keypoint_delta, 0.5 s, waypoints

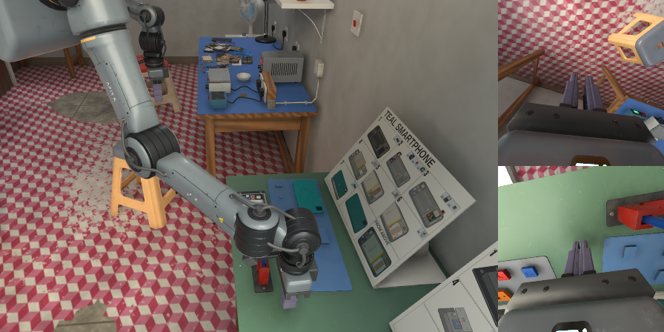R 105 681 464, 0 100 0, -14 0 99, 2. L -326 585 1259, 0 100 -1, -31 1 95, 15. Base. Camera 721, 2 58 82, 100 -3 0

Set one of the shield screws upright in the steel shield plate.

R488464564501500496500500505 L500500500 B500500500
